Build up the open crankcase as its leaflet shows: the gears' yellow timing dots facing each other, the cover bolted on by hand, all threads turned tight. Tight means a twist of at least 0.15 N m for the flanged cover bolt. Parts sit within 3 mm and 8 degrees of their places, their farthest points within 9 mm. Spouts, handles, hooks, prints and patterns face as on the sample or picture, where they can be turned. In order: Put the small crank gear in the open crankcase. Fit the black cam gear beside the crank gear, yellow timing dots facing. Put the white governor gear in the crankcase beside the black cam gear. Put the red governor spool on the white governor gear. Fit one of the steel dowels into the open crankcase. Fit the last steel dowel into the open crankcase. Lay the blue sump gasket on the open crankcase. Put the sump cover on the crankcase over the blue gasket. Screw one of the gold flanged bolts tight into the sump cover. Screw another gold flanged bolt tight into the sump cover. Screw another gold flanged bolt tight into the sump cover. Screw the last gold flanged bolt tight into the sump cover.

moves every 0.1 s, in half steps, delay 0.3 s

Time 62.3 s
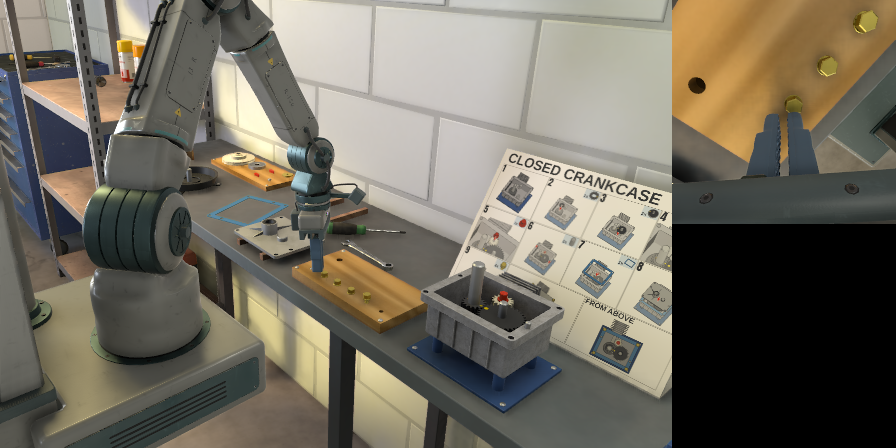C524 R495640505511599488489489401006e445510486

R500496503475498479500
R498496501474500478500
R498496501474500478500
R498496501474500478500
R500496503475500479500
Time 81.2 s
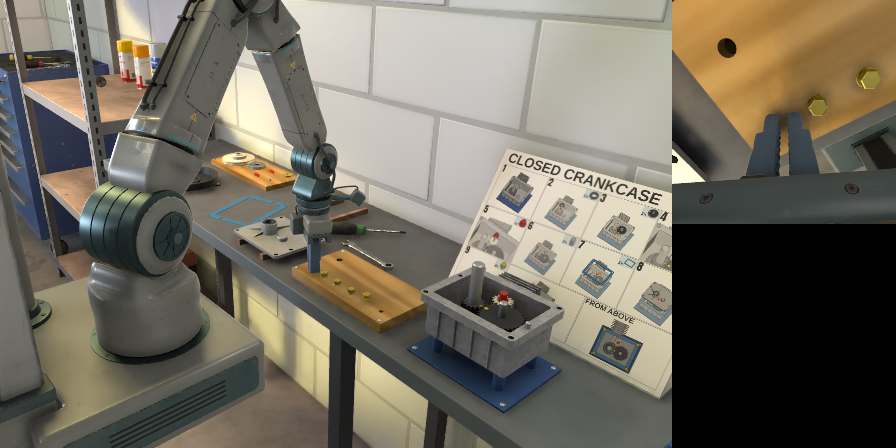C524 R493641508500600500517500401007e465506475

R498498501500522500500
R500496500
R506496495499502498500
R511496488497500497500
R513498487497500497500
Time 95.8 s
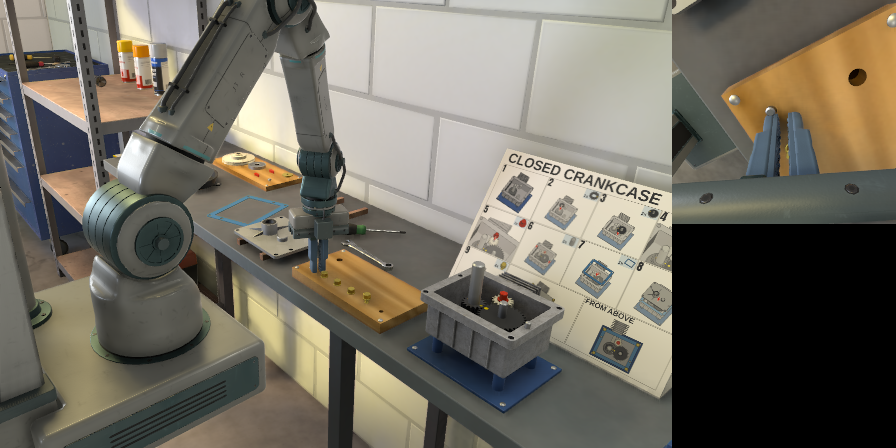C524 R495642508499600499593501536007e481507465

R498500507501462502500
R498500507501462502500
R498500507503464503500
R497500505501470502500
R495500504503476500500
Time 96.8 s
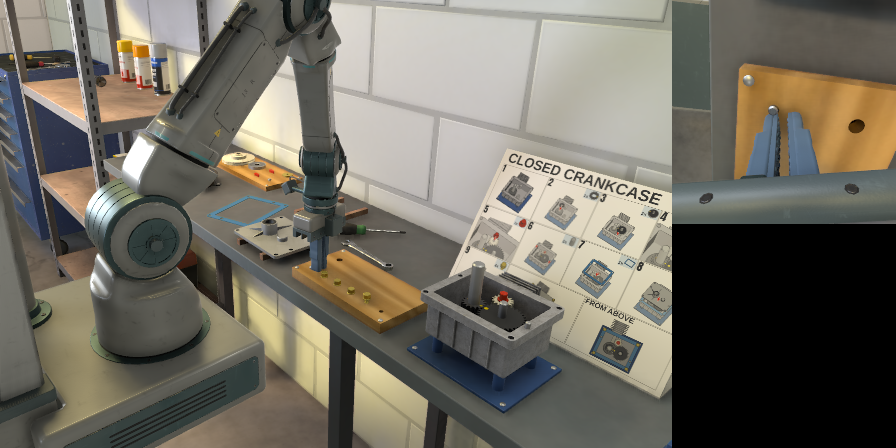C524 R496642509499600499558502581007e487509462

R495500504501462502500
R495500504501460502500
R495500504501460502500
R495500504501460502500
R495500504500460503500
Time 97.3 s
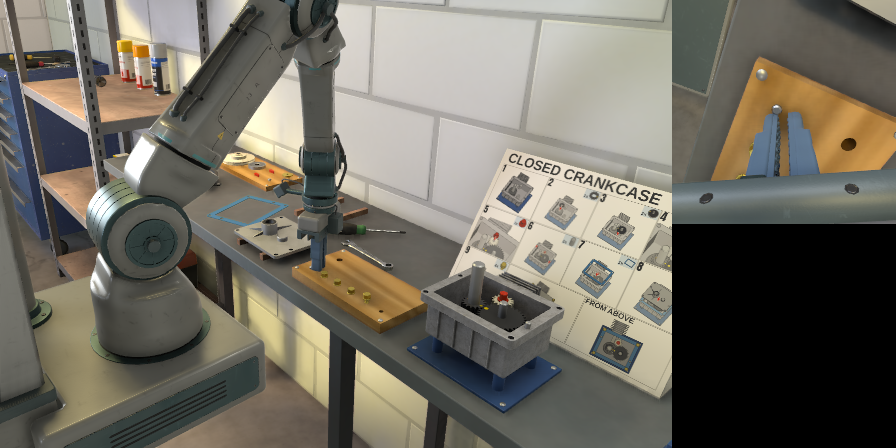C524 R495642510499600499530501595007e489510460

R494500505500460503500
R494500505501462502500
R494500505501462502500
R494500505501460502500
R493500504501460502500
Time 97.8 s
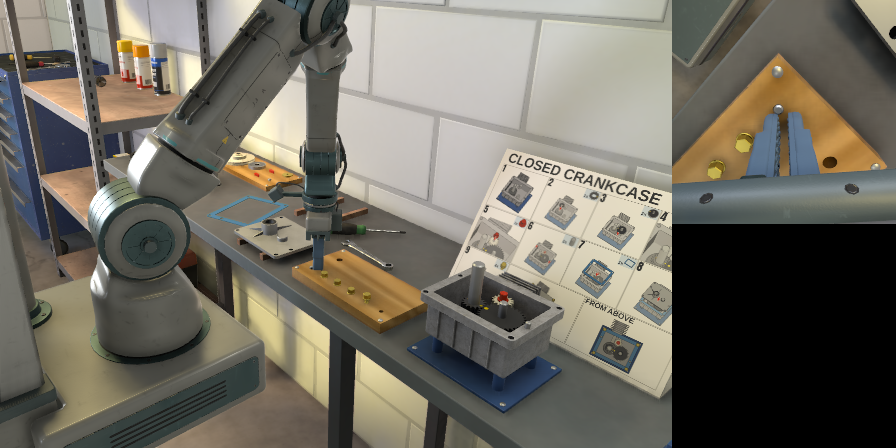C524 R495641511499600499495501600007e493512458

R493500504501460502500
R493500504501460502500
R494500502501462502500
R493500501501470502500
R494500499501480502500
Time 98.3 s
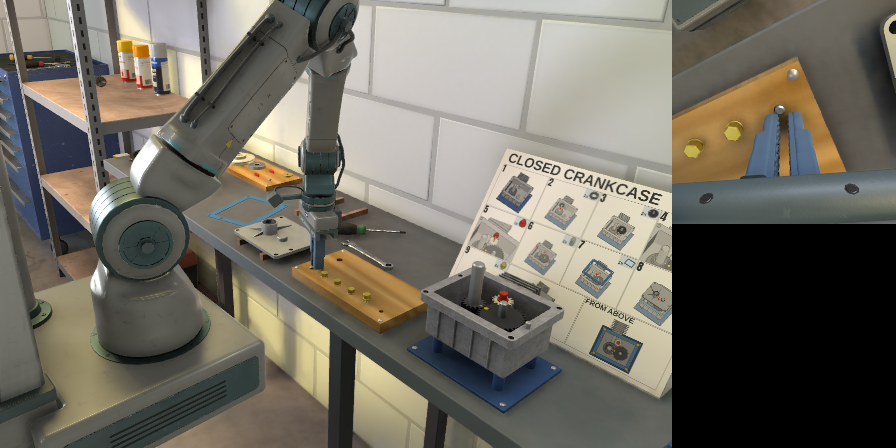C524 R495641511499600499460501592007e496514457

R495500497503484500500
R496500495503486500500
hold
hold
R495502497
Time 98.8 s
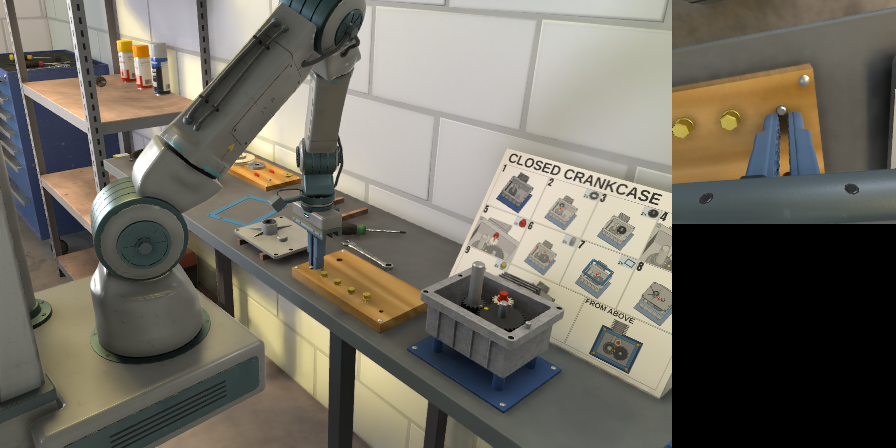C524 R494641511500600500441500581007e497514455

hold
R493502495
R492502494
R491502492
R487502490
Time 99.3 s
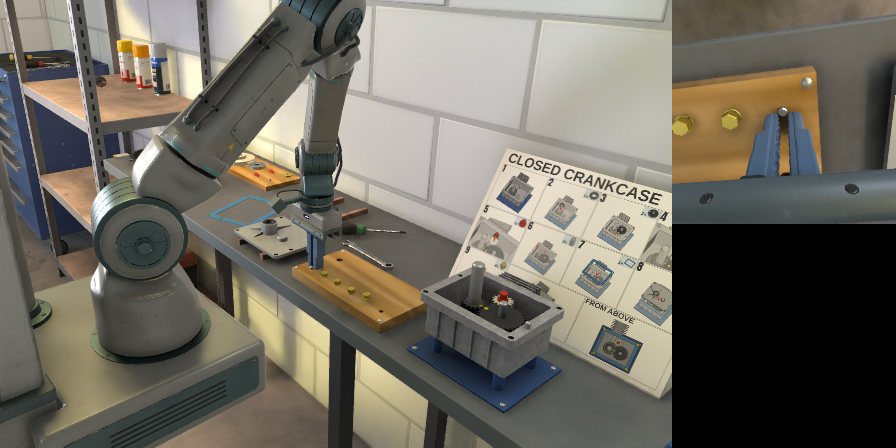C524 R494641511500600501439499580007e497514455

R485502489
R484502487
R490500491
R491500492
hold
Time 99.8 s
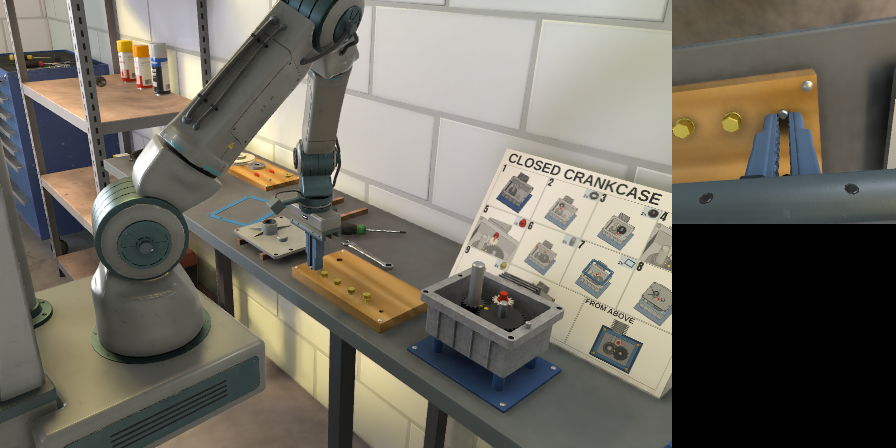C524 R493641510500600501439499580008e496513455

hold
hold
R497500497
R499500498
R500500500
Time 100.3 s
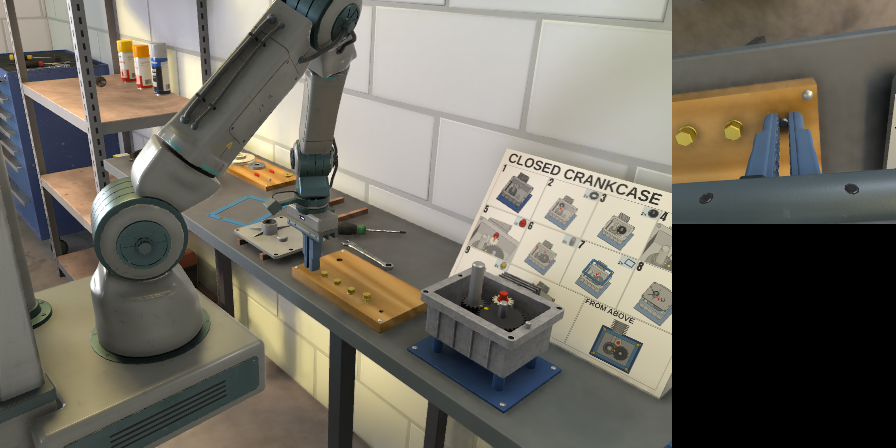C524 R492641510500600501439499580008e496513455

R501500502
hold
R501500502
hold
hold
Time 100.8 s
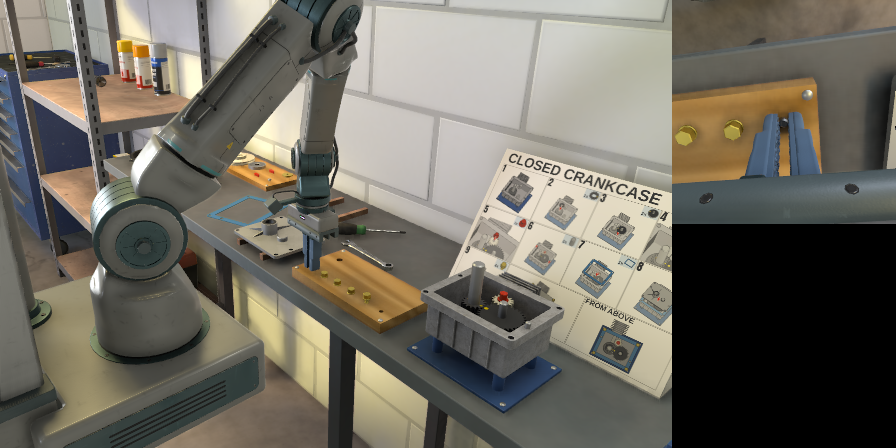C524 R492641510499600500439499580008e497513455

R500500500500500500495
hold
hold
hold
R500498500
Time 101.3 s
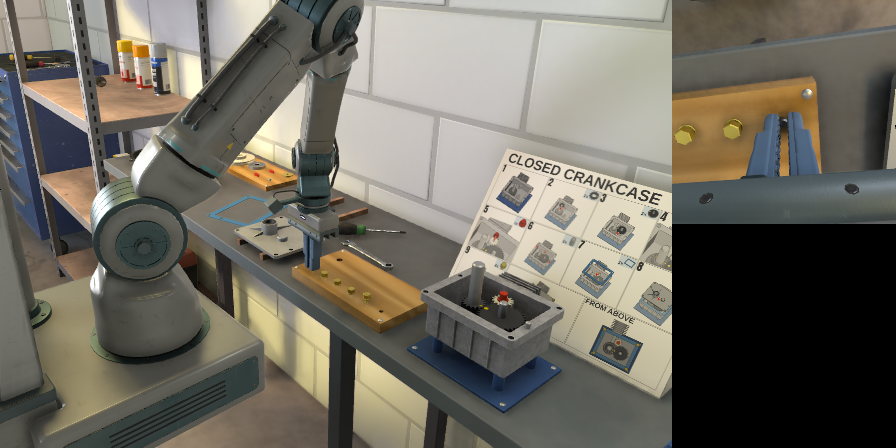C524 R492641510499600500439499580006e497513455

R500494500
R500488500
R500486500
R500486500
R502486499
R502488499
R505492493
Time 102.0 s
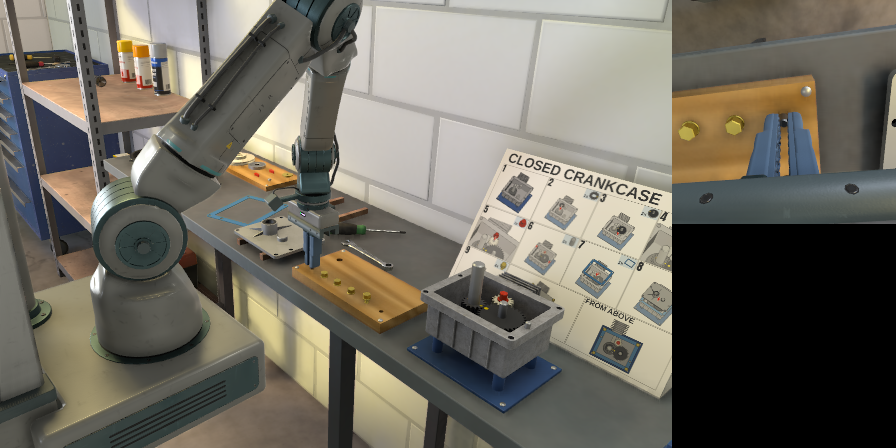C524 R492639510499600500439499580006e496512453

R508498488
R508502488
R506504492
hold
R500504500
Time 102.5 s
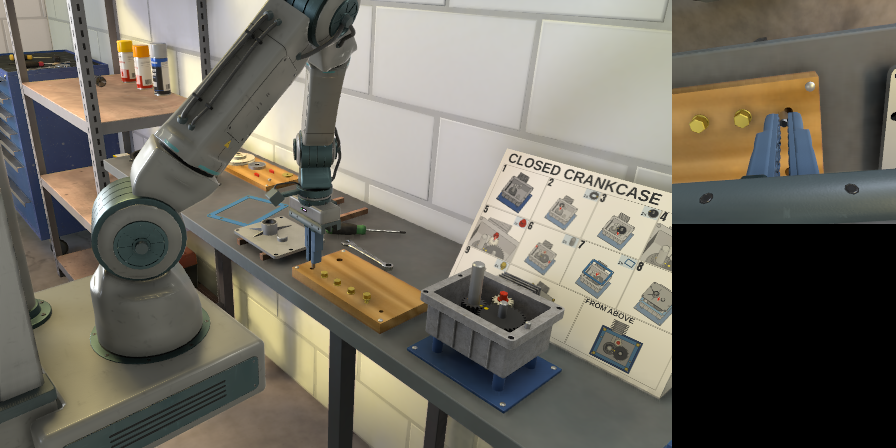C524 R493637508499600500439499580006e496511451

hold
hold
hold
R500502500500500500511
hold
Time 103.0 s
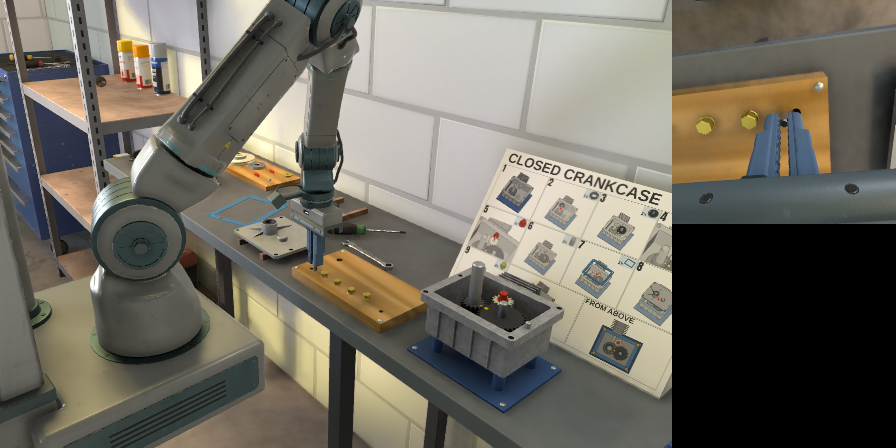C524 R494638508499600500439499580006e496511451

hold
hold
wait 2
R500502500500500497500
R499506498500500497483
R499506498
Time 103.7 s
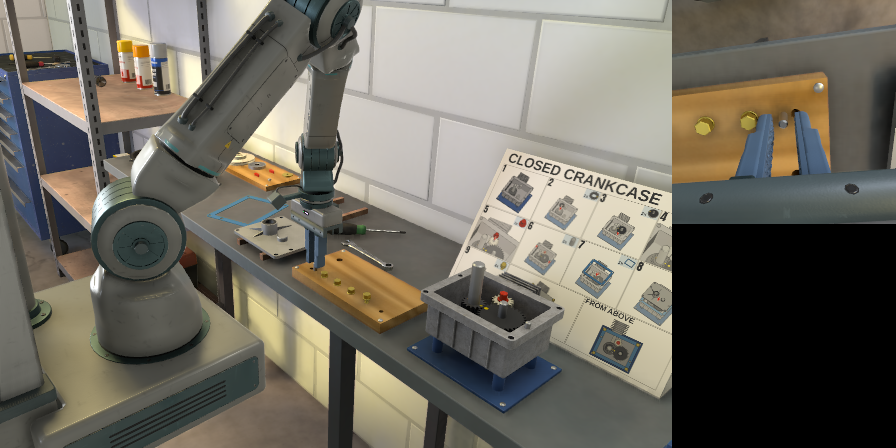C524 R494638508499600500439499580017e496511451

hold
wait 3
R502490499
R503478497500504500500
R511466491500520500500
R523464481500542500500
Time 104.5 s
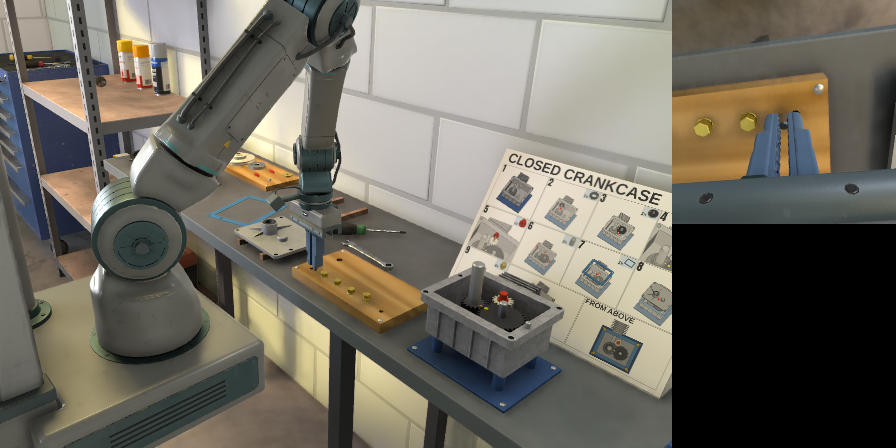C524 R494639508501600500439500580006e495511451

R537464472500562500500
R549464465500574500500
R555466460500578500500
R555470460500578500500
R555472460500580500500
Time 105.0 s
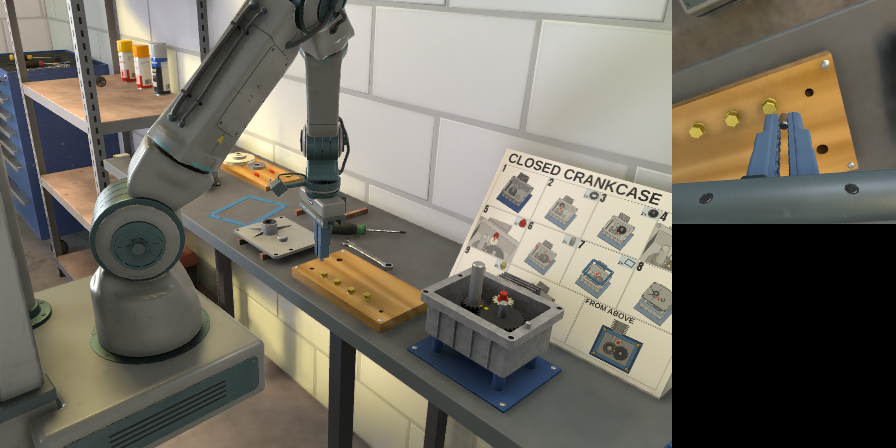C524 R500630503501600501470500595006e490504444

R555472460500580500500
R556472458500578500500
R558472457498578501500
R556474458500580500500
R556476458500580500500
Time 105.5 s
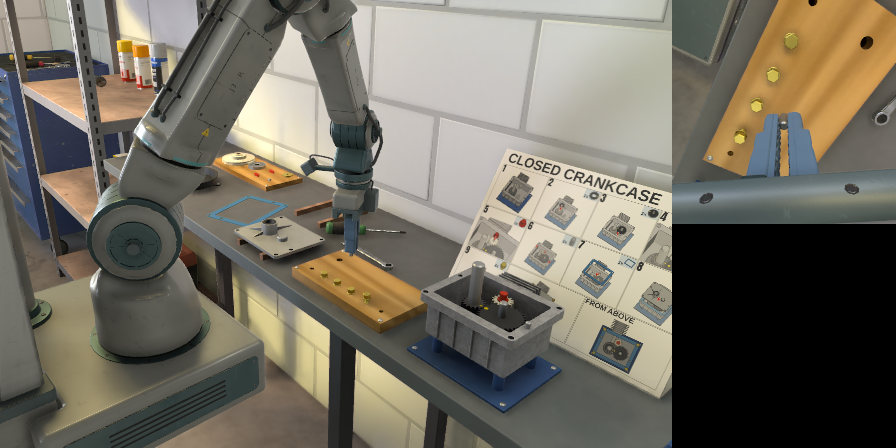C524 R514622492501600501542499591006e485499437

R556476458500578500500
R558478457500578500500
R558478457499578498500
R558480457499578498500
R558480457500578500500
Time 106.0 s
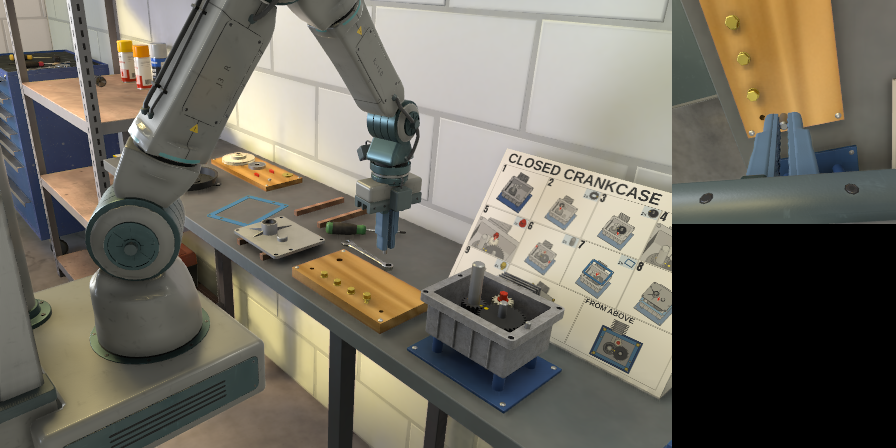C524 R530615481500600500592500540006e482498434

R558482457500580500500
R560486456500580500500
R558490457500578500500
R553498461500572500500
R546506467500562500500
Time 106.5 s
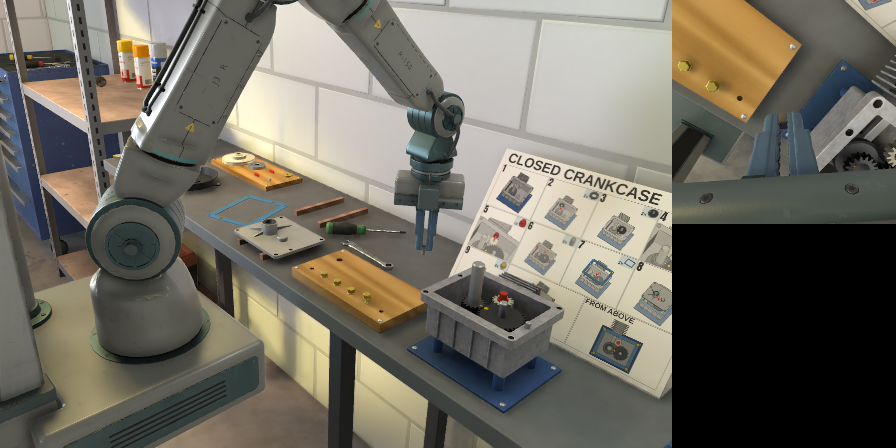C524 R544610471500600500597500475006e483498434

R527516480499542498500
R512520493499522498500
R503512497
R500504500
hold
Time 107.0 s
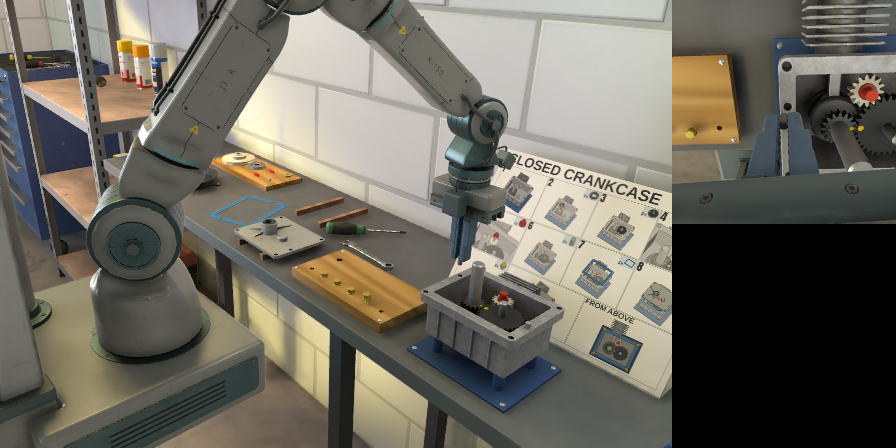C524 R556611462500600500567500425006e489501435

hold
R500500500
hold
R500506500503502500500
R500510500
R500512500
R500510500
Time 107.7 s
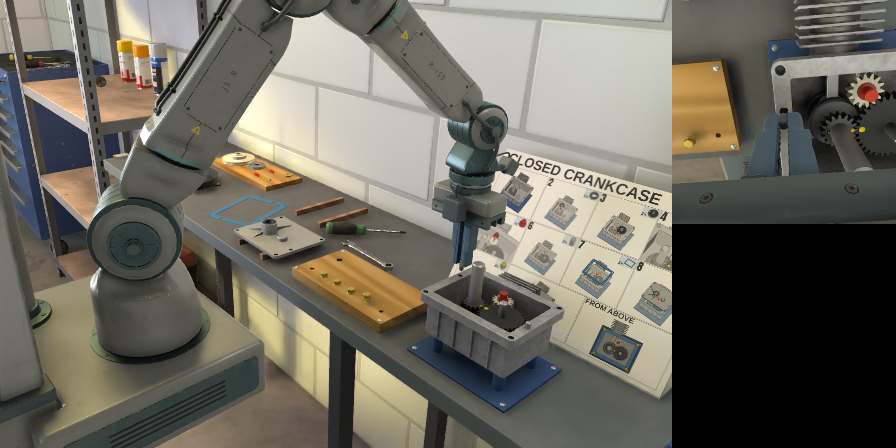C524 R557612462501600500564499423006e490502435

R499510498
R499512498
R500514500
R500520500
R500524500
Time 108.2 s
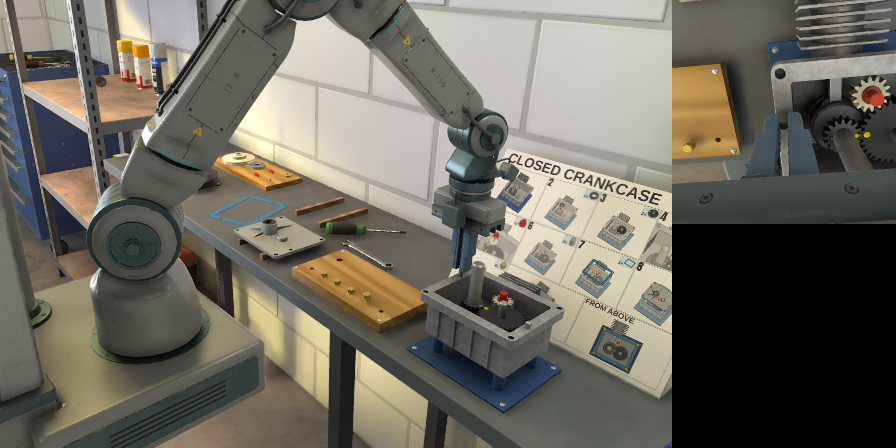C524 R557615462501600501563500423006e491503435

R500530500500500503500
R500534500
R500536500
hold
hold
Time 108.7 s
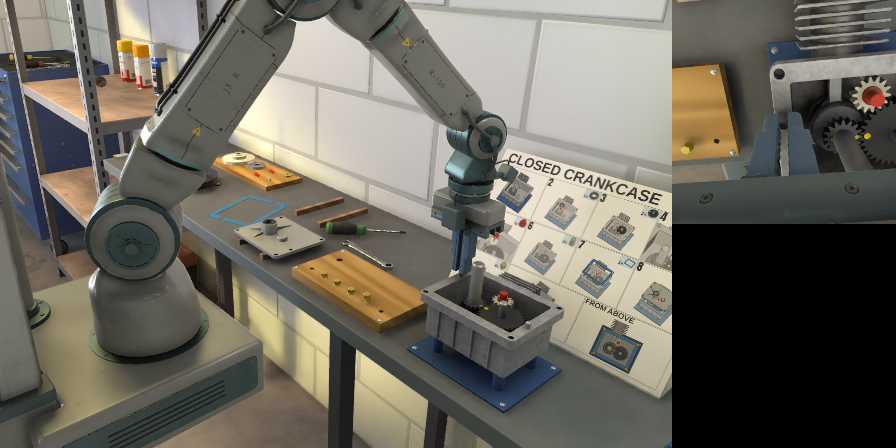C524 R557616461501600501563500423006e492503435

R500526500
R500518500
R500510500
R498504501498500501510
R498502501
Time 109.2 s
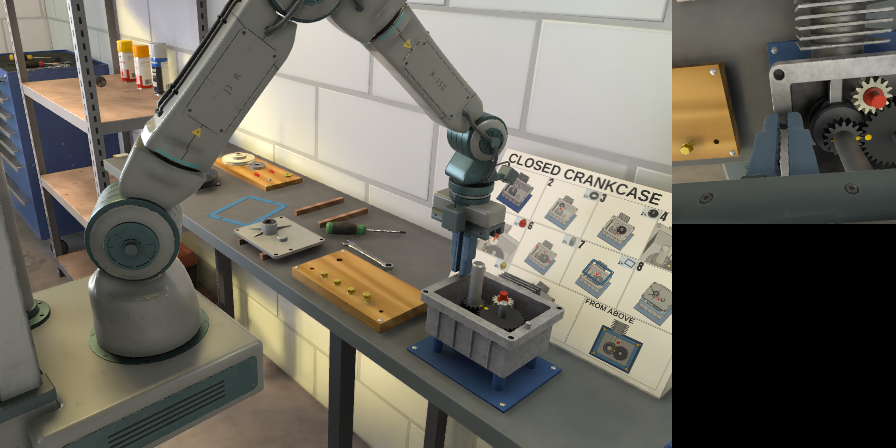C524 R557616461501600501563500423006e492503435

hold
hold
R502498499
R502494499
R500490500
R500486500
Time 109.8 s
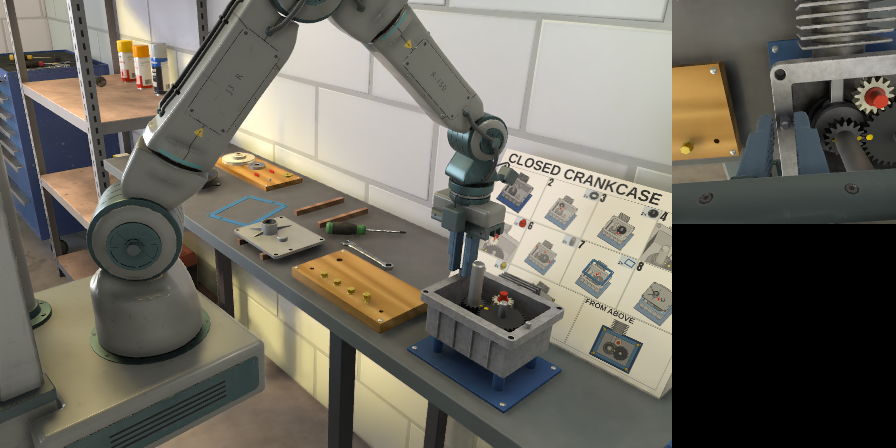C524 R557616462500600500563500423016e492503436

R500486500
hold
R500496500
hold
hold
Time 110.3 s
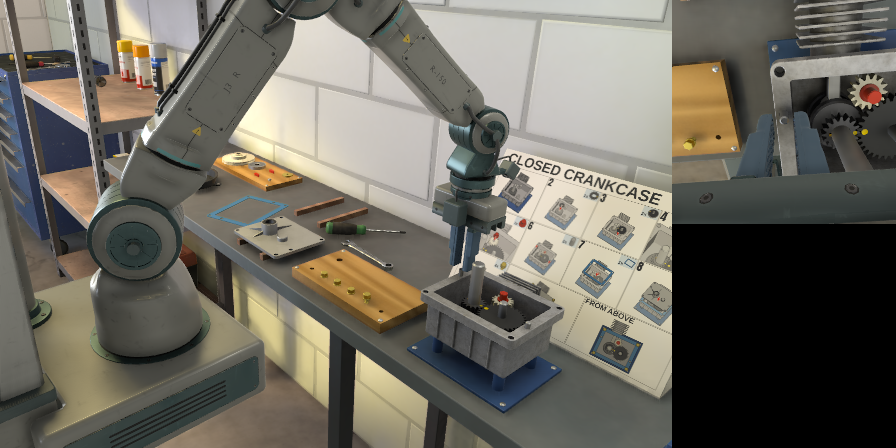C524 R557613461500600500564500423016e490502435

R500500500500500500484
hold
hold
hold
R500502500
R500510500
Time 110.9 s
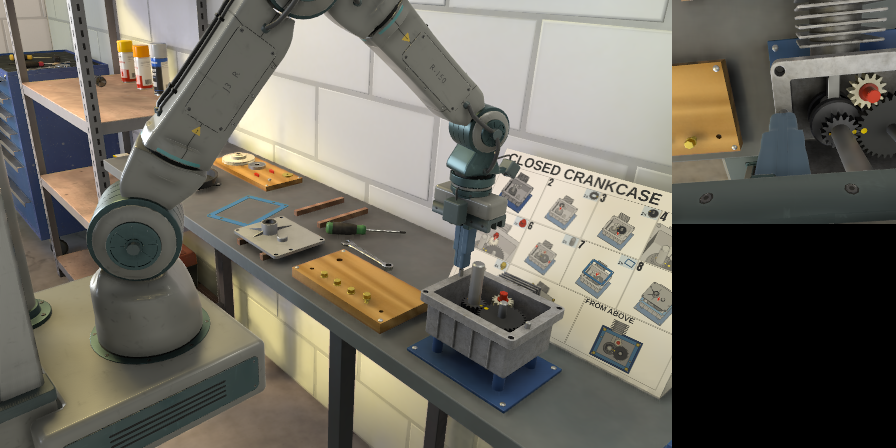C524 R557613462500600500563500423000e490502435

R500516500
R500520500
R498522501
R498530501
R498538501
R498544501
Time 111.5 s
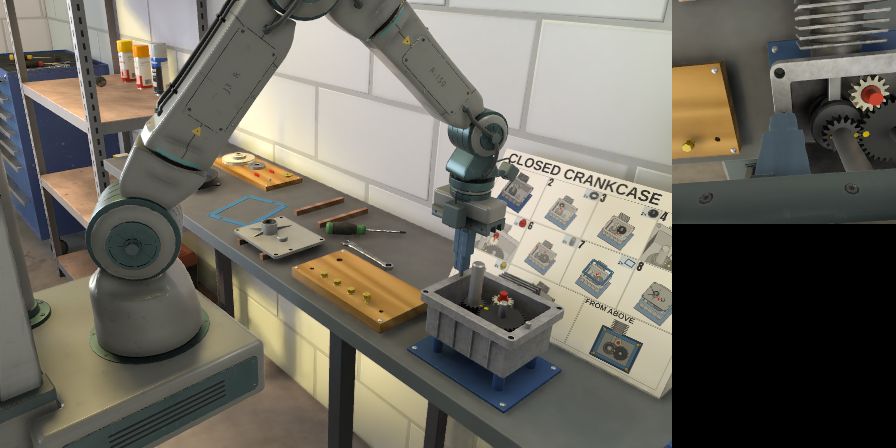C524 R557615462501600500563500423000e491503435

R498548501
hold
hold
R498534501
R498524501
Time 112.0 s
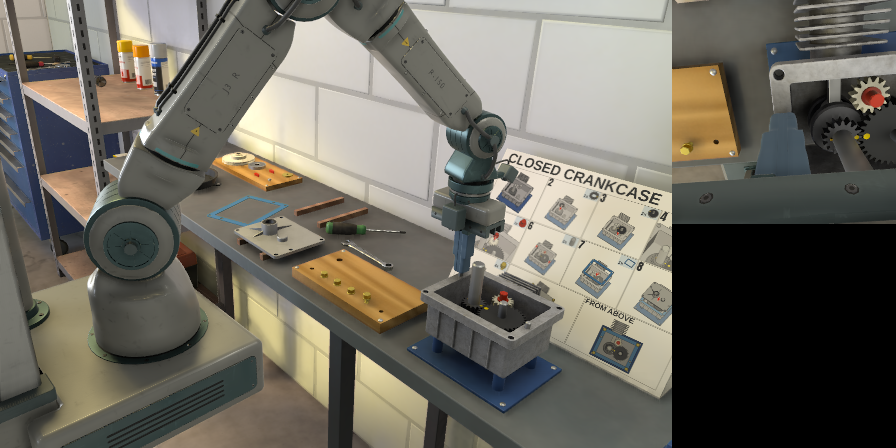C524 R557615462502600501563499423000e492503436

R498514501
R498504501
R498502501501500502500
R498500501
R500492500
